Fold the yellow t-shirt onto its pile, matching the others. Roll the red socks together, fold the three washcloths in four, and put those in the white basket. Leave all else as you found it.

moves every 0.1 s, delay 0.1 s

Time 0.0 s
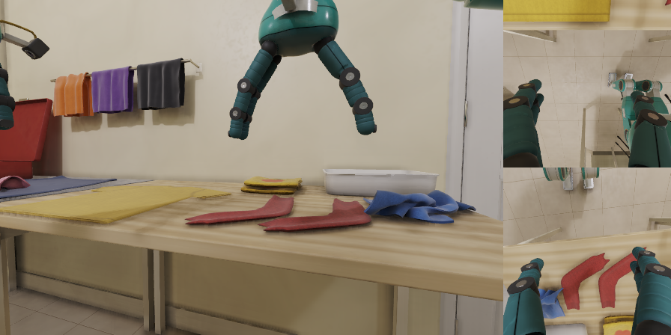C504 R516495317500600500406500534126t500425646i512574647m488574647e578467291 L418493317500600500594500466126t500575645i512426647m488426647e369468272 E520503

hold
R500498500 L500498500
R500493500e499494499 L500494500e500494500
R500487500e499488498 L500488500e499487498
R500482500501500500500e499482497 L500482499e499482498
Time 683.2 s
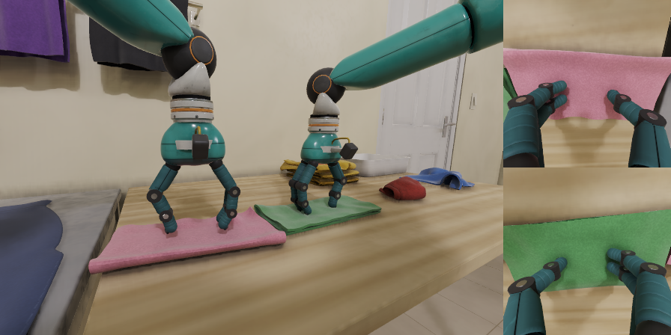C509 R536538360500600500409500459058t500462646i512537647m488537646e594456318 L479534328500600500405500470059t500539646i512462647m488462646e433443278 E477509

Rt500516496i500486498m500486498
R500503500t500509498m500491499
Rt500503501i500495500m500495500
Rt500498502i500498501m500498501
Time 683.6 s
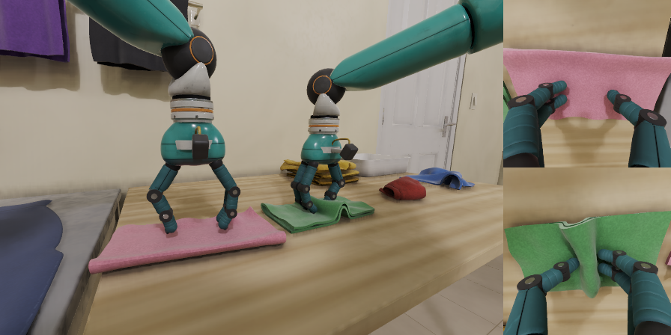C509 R536538359500600500409500459025t500481642i512523644m488523644e594456318 L479534328500600500405500470059t500539646i512462647m488462646e433443278 E477509

R501502501t500497502i500500501m500500501
R501503501t500497502i500500501m500500501
Rt500497502m500501501
Ri500501501
Rt500497501
Rt500495501i500503501m500503501
Rt500492501i500506501m500507501
Rt500491501i500508501m500508501
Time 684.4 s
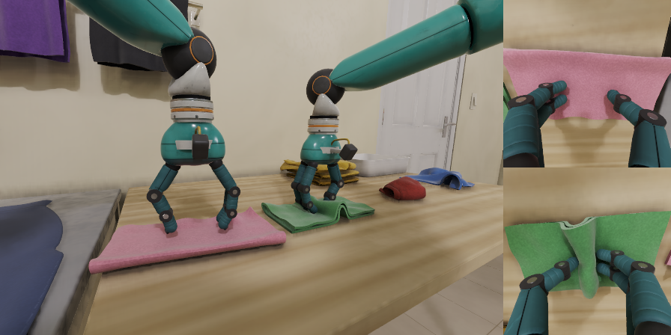C509 R535538360500600500409500458026t500478644i512522645m488522645e594456318 L479534328500600500405500470059t500539646i512462647m488462646e433443278 E477509

Rt500491501i500509501m500509501
Rt500492501i500508501m500508501
Ri500507501m500507501
Rt500495501i500507502m500506502
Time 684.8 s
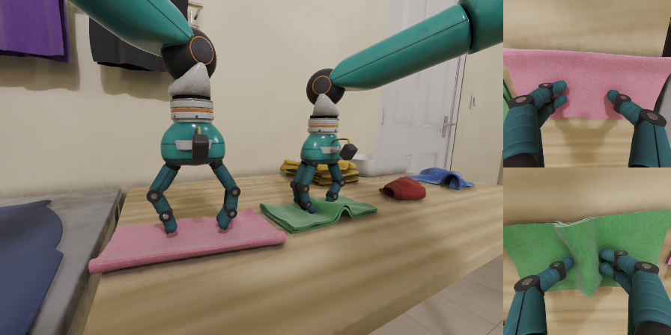C509 R536538360500600501409500459040t500471645i512527646m488527646e594456318 L479534328500600500405500470059t500539646i512462647m488462646e433443278 E477509

R501503499t500499500i500503501m500502501
Rt500507499i500495500m500495500
Rt500515497i500489498m500489498
Rt500518495i500486497m500486497
R501503500t500516495i500487497m500487497
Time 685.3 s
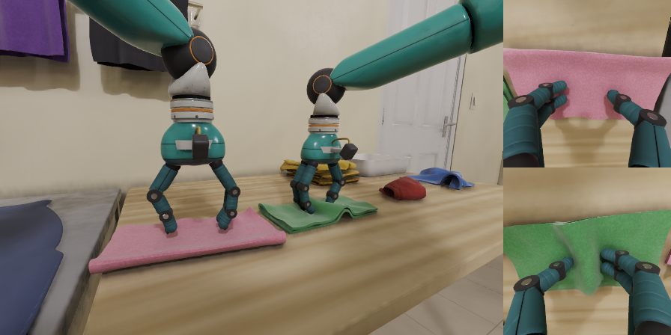C509 R536538360500600501409500459036t500474644i512527646m488527646e594456318 L479534328500600500405500470059t500539646i512462647m488462646e433443278 E477509

Rt500511497i500490498m500490498
Rt500504500i500495500m500495500
R501503500t500499502i500498501m500498501
Rt500498502i500499501m500499501
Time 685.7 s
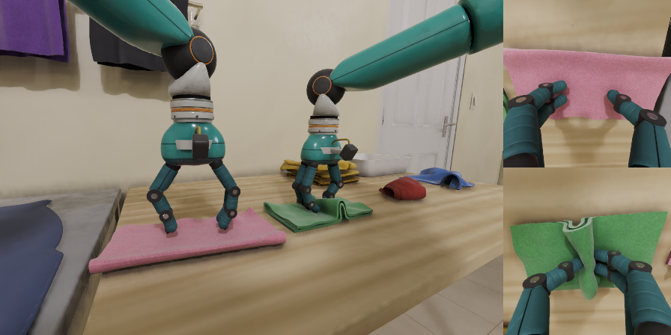C509 R536538360500600501409500459015t500484643i512517645m488517645e594456318 L479533328500600500405500470059t500539646i512462647m488462646e433443278 E477509

Rt500497502i500500501m500500501
R501504500
Rt500497501i500502501m500501501
Rt500497501m500502501
R501503500t500501500i500499500m500499500
Rt500505499i500496500m500496500
Rt500508498i500494499m500494499
R501504500t500511497i500492498m500492498
Rt500513496i500490497m500490497
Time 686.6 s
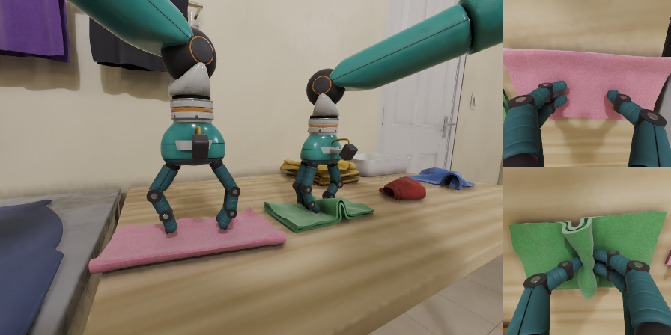C509 R535538360500600501409500459014t500485643i512516645m488516645e594456318 L479534328500600500405500470059t500539646i512462647m488462646e433443278 E477509

Rt500512496i500490497m500490497
Rt500512495i500489497m500490497
R501503500m500490497
Rt500512495i500489497
Rm500490497
hold
hold
Ri500489496
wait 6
L500501501
L500502501
